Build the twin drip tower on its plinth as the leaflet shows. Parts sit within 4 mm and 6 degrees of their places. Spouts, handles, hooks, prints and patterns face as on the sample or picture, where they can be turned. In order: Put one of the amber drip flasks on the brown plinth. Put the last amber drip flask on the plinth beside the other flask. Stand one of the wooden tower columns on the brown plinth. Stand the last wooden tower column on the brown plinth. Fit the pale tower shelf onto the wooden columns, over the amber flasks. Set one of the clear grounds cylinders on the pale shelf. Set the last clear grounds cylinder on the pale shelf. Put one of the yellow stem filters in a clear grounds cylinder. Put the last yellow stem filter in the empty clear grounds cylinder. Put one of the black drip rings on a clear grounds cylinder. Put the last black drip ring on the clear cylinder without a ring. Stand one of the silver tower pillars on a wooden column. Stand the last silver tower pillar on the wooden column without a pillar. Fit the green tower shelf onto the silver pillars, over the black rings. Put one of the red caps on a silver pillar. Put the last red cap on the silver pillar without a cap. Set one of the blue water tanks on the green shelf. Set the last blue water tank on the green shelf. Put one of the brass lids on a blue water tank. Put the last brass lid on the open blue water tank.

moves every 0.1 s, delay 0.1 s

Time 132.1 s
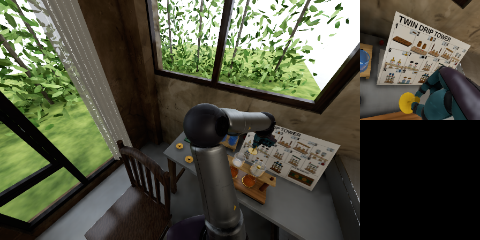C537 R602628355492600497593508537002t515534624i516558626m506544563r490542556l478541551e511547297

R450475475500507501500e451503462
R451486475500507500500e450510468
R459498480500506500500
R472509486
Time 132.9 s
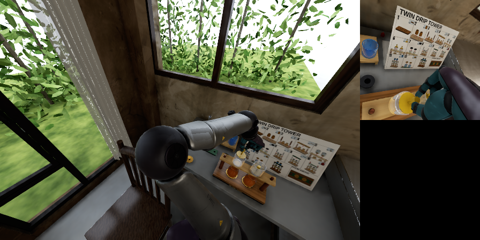C537 R582626345492600498596509527002t515534624i516558626m506544563r490542556l478541551e492550285

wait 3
R501501499
hold
R502501499
hold
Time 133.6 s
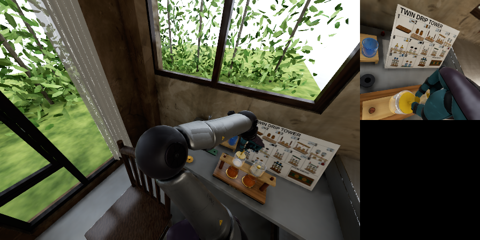C537 R582626345491600497596509527002t515534624i516558626m506544563r490542556l478541551e492550285

hold
hold
R502508500501500499500
R503516500501500498500
R503524500
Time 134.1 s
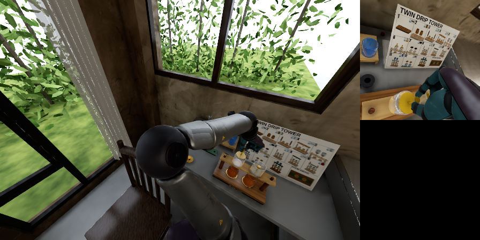C537 R582627345492600498596508527002t515534624i516558626m506544563r490542556l478541551e492550286

R502528500
R501529499
R501528499
R501523499
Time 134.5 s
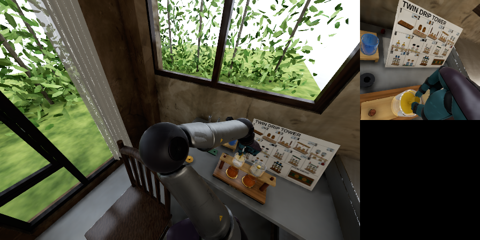C537 R583636345493600498596507527002t515534624i516558626m506544563r490542556l478541551e493551290

R501516500
R501509499
hold
hold
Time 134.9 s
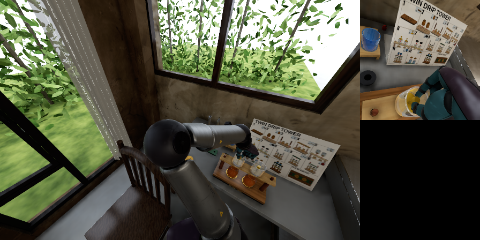C537 R583642346493600498596507527002t515534624i516558625m506544563r490542556l478541551e494552292

hold
hold
Rt501504499i501496499
R501499499t500500499i500499500
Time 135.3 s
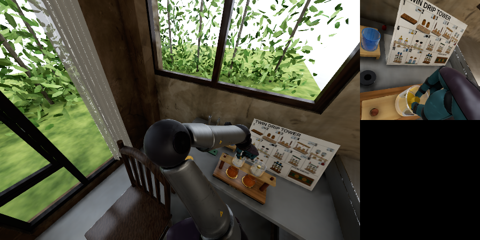C537 R583642346493600498596507527003t515533624i516558626m506544563r490542556l478541551e494552292

Rt500498500i500502500
R501497500t500498500i500503500
R501493500
R501488499t500499500
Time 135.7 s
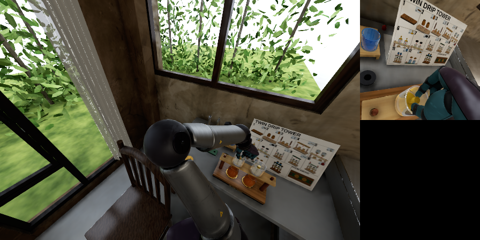C537 R583641346493600498596507527006t515531624i516560626m506544563r490542556l478541551e494551291

R501483499i499501500
R500481499t500501500i499502500m500500502r500499502l500499501
R501485499t500501500m500500504r500499504l500499503
Ri500501500l501498506
